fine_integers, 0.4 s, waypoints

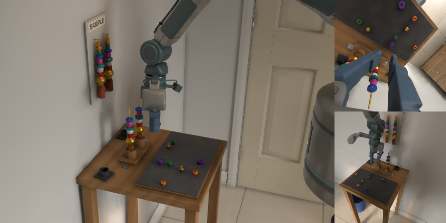R 618 178 940, -6 12 -99, -52 85 13, 22. Base. Camera -44 1178 1609, 47 -76 -45, -85 -53 1
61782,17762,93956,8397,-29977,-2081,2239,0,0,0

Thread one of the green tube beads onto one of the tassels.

56176,17664,85466,5002,-30822,-2195,1736,-11,3,-1
